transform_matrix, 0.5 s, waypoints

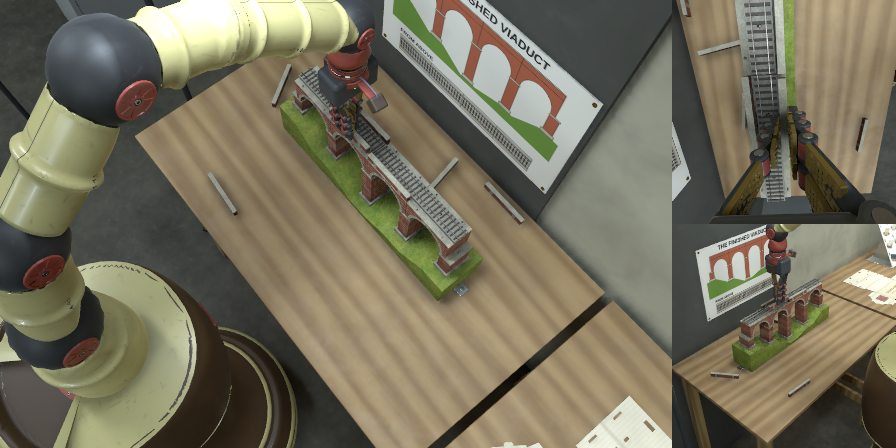R 618 64 248, 0 0 -100, -100 1 0, 9. Base. Camera 223 -429 1298, 22 31 -93, 78 -63 -3
matrix: -0.015 -1.000 0.000 0.618 -1.000 0.015 -0.003 0.064 0.003 0.000 -1.000 0.248; gripper: 0.009
base: 0.000 0.000 0.000

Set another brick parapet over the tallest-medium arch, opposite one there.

matrix: -0.015 -1.000 -0.001 0.618 -1.000 0.015 -0.002 0.061 0.002 0.001 -1.000 0.233; gripper: 0.000
